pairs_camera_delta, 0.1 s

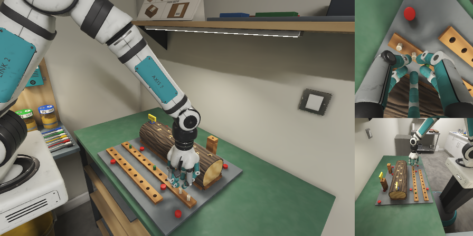R 15 222 654, -4 90 43, -41 -41 82, 24, tips 0 -20 147, 20 -6 146, 12 16 146, -11 16 146, -20 -7 146. Base. Camera 561, 4 -90 -43

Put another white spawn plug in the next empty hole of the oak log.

position x=-1 y=+7 z=+2 rotation rx=-0.2 ry=+0.0 rz=-0.2 grip=-1 thumb thumb_x=+0 thumb_y=+0 thumb_z=+0 index index_x=+0 index_y=+0 index_z=+0 middle middle_x=+0 middle_y=+0 middle_z=+0 ring ring_x=+0 ring_y=+0 ring_z=+0 little little_x=+0 little_y=+0 little_z=+0 | base forward=+0 left=+0 turn_left=+0.0
